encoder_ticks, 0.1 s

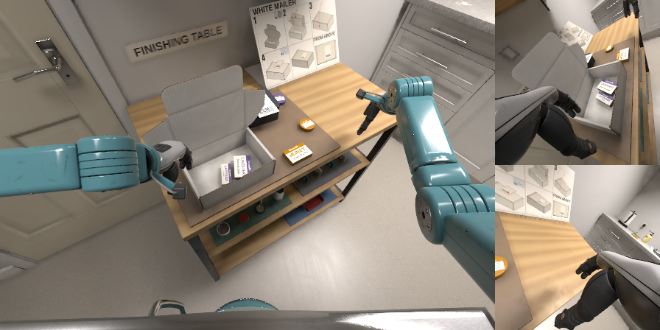R joints 47 20 -7 59 8 -64 32, 651 -389 898, 8 13 -99, 84 -54 0, 82, tips 15 -2 125, 21 95 126, 4 95 125. L joints 71 49 -87 134 32 -81 78, 405 143 969, 0 0 -100, -99 17 0, 60, tips 15 -9 125, 21 -84 126, 4 -84 125. Torso joints 361. Base. Camera 123 -2 1408, 58 -1 -81, -2 -100 0
2580,2270,1972,2715,2142,1320,2417,82,15,-2,125,21,95,126,4,95,125,2856,2608,1061,3576,2416,1127,2930,60,15,-9,125,21,-84,126,4,-84,125,361,0,0,2048

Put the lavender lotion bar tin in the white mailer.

2581,2270,1972,2713,2141,1322,2417,82,15,-2,125,21,96,126,4,95,125,2856,2609,1061,3574,2418,1129,2929,60,15,-9,125,21,-84,126,4,-85,125,361,15,-44,2129
